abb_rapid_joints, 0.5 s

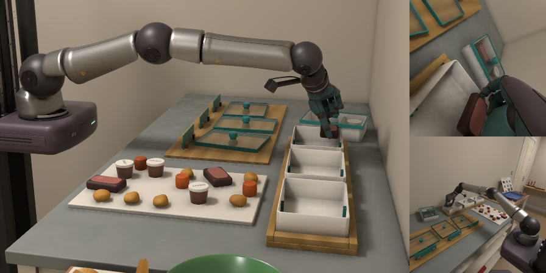R joints 8 73 29 24 12 68 -105, 806 88 924, 38 1 -93, -1 100 0, 44, tips 15 7 124, 15 89 126, 6 44 68, -10 41 61, -22 40 55. Torso joints 630. Base. Camera 793 -1303 1322, -21 93 -30, 98 22 0
MoveAbsJ [8.2,73.1,29.4,23.8,11.5,67.6,-104.7], vmax, fine, tool0;
g_MoveTo 44.4;
Set_thumb [15.2,7.1,124.2];
Set_index [14.8,89.3,125.8];
Set_middle [6.3,43.6,68.1];
Set_ring [-10.3,40.9,60.6];
Set_little [-21.5,40.5,55.1];
Set_torso [630.5];
Set_base [0.0,0.0,0.0];

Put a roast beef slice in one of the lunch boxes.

MoveAbsJ [9.0,75.2,29.8,26.7,11.7,63.7,-107.2], vmax, fine, tool0;
g_MoveTo 29.8;
Set_thumb [15.2,11.6,124.2];
Set_index [14.9,85.0,126.1];
Set_middle [6.2,43.6,68.0];
Set_ring [-10.5,41.1,60.3];
Set_little [-20.9,39.6,55.9];
Set_base [-0.1,0.0,0.0];
